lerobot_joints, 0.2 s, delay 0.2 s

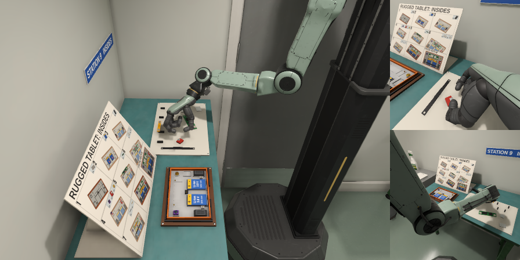R joints 23 3 83 43 -67 -32, 548 -11 39, -6 46 -89, 99 14 0, 16, tips 22 32 129, 23 81 131, 7 52 90, -13 48 80. Torso joints 792. Camera 526 906 761, -4 -79 -61, -100 3 3
{"j1.pos": 22.5, "j2.pos": 2.6, "j3.pos": 83.1, "j4.pos": 42.5, "j5.pos": -67.4, "j6.pos": -31.7, "grip.pos": 14, "thumb_x.pos": 22.2, "thumb_y.pos": 31.6, "thumb_z.pos": 129.0, "index_x.pos": 23.0, "index_y.pos": 80.8, "index_z.pos": 131.0, "middle_x.pos": 7.4, "middle_y.pos": 52.0, "middle_z.pos": 89.6, "ring_x.pos": -13.4, "ring_y.pos": 48.2, "ring_z.pos": 79.9, "t1.pos": 792.2}

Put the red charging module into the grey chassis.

{"j1.pos": 23.5, "j2.pos": 10.3, "j3.pos": 73.5, "j4.pos": 44.9, "j5.pos": -78.3, "j6.pos": -46.7, "grip.pos": 14, "thumb_x.pos": 22.2, "thumb_y.pos": 31.4, "thumb_z.pos": 129.0, "index_x.pos": 22.7, "index_y.pos": 80.3, "index_z.pos": 131.2, "middle_x.pos": 7.4, "middle_y.pos": 52.0, "middle_z.pos": 89.7, "ring_x.pos": -13.4, "ring_y.pos": 48.2, "ring_z.pos": 79.6, "t1.pos": 792.2}
